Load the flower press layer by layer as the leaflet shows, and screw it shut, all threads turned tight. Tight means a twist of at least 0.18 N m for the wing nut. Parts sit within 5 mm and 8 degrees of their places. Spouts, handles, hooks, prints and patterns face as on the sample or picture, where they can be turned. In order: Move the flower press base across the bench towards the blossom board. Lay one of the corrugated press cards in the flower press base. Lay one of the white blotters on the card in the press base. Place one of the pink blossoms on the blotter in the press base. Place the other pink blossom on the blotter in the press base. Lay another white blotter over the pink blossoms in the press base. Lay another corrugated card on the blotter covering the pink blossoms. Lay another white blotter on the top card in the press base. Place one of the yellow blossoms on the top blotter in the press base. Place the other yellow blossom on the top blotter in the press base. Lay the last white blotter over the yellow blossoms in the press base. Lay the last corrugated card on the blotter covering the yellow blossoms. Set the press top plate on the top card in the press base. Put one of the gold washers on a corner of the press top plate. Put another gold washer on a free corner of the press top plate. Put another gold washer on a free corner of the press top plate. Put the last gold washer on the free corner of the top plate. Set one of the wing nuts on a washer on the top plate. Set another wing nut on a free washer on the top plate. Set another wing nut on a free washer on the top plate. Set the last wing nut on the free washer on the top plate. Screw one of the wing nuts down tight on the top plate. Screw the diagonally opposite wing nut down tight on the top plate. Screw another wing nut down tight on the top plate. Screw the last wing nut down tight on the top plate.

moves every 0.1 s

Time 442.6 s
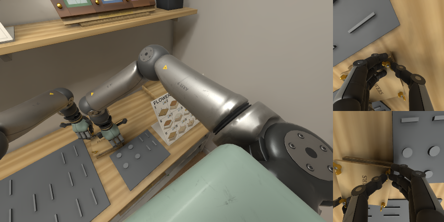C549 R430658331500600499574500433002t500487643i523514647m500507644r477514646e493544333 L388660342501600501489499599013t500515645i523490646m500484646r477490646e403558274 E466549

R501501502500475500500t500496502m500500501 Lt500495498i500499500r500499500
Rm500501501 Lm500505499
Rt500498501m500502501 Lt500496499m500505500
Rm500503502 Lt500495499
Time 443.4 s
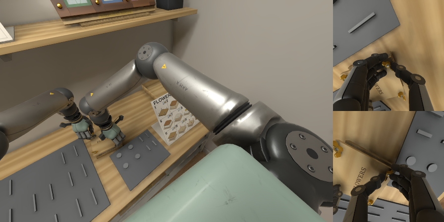C549 R430658331499600499591500458009t500484645i523514647m500511645r477514646e492543333 L388660342501600501489499599013t500515645i523490646m500484647r477490646e403558274 E466549

R502502501500490500500m500508503e501503501 Lt500496498m500504499
R501500501500490500500m500505502 Lt500497499m500504500
R500499500500491500500m500501500e500505501 Lt500496499m500505500
R500499499500491500500m500498499 L501504497t500493498i500501500m500506500r500501500
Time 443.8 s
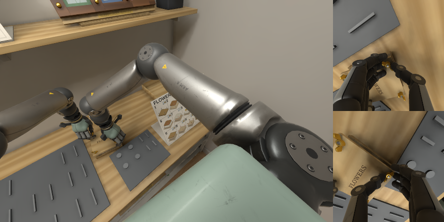C549 R430658331499600499596500472015t500484645i523514647m500517648r477514646e493544333 L388660342501600501490499599013t500515645i523489646m500484647r477489646e403558273 E466549

R501500499500491500500 Li500502500m500507499
R500500499500491500500 Lm500506499
R500499500500491500500m500498499 L501504498t500494498i500501500
R500499500500491500500 Lt500495498i500499500m500505499
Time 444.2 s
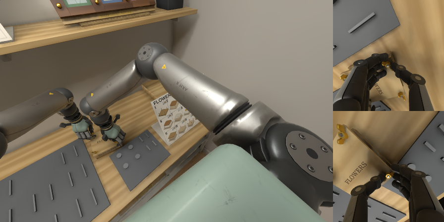C549 R430659331500600499599500484015t500484645i523514647m500516647r477514646e493543333 L388660342501600501489499599013t500515645i523491646m500484647r477490646e403558273 E466549

R500499500500491500500m500497499e500502500 Lr500499500
R500499500500491500500t500501500m500496499 Lt500496499i500498500
R501500500500491500500t500501499e500506501
R500499500501490500500m500495499 L501505498t500495498
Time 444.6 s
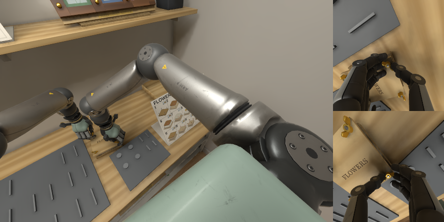C549 R430658331500600499600500497016t500483645i523514647m500517647r477514646e493544333 L388660342501600501489499599013t500515645i523489646m500484647r477489646e403558273 E466549

R501499500500501500500 Lt500494498i500501500
Rt500502499m500494498 Li500501500
Rm500494498
hold
Rt500503499m500494498
Lt500494498r500501500
hold
Rm500493498
Rt500504499
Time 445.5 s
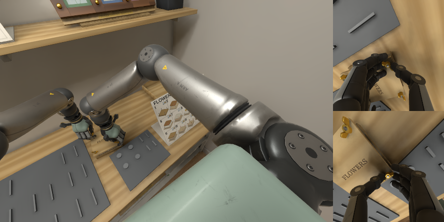C549 R430659331500600499600500496015t500483645i523514647m500516647r477514646e493544333 L388660342501600501489499599013t500515645i523490646m500484646r477490646e403558273 E466549

hold
Rm500493497
hold
R500499499500501500500t500504499
R500499499500516501500m500492497
R499499498500536501500
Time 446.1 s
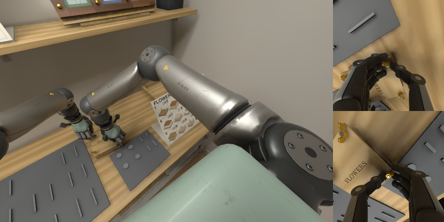C549 R430659331499600499599501486013t500484645i523514647m500515647r477514646e494545334 L388660342501600501489499599013t500515645i523490646m500484646r477490646e403558273 E466549

R500498498500547501500e504512504
R500499498500550500500t500501500
R500500499500551500500t500498500m500497499
R500500499500550500500m500500501
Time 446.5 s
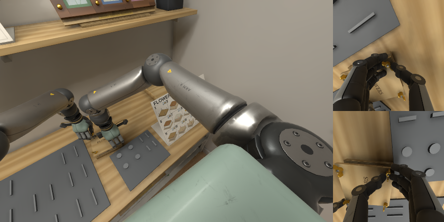C549 R430659331499600500556500417005t500486644i523514647m500509644r477514646e496551336 L388661342500600501489499599013t500514645i523490646m500484646r477490646e403559273 E466549

R500500499500551500500m500502501
R500501499500551500500m500503501
R501500500500551501500m500504501e503511502
R501499500500549501500m500504501e500503501
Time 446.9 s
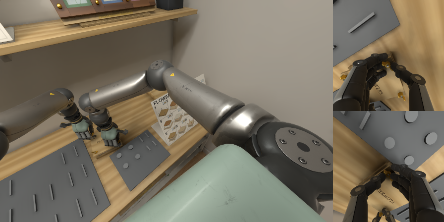C549 R430658331499600500483500401010t500484644i523514647m500512646r477514646e498557337 L388660342501600501489499599013t500514645i523490646m500484646r477490646e403558273 E466549

R500499499500533500500m500503501 L501504497
R500499499500514500500
hold
hold
